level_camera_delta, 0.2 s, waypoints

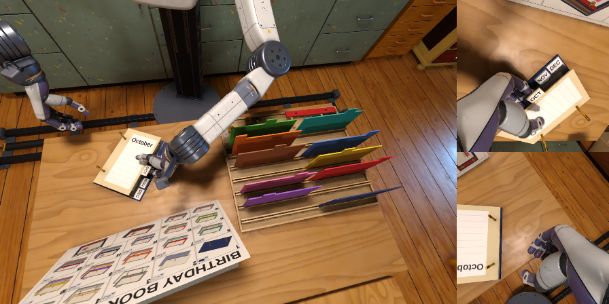R -388 554 331, 61 79 10, -59 53 -61, 31, tips 15 24 124, 21 70 125, 4 70 125, -13 71 121, -27 73 109. L -206 608 221, -89 34 29, -27 -92 28, 28, tips 15 -26 125, 21 -67 125, 3 -71 126, -12 -69 122, -28 -70 109. Base. Camera 656, 7 92 40, 100 -8 0

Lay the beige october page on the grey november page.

R500500500500500500499t500500500i500500500l500500500 L541472486492506476503t500500500i500500500m501497500r500500500l500501500
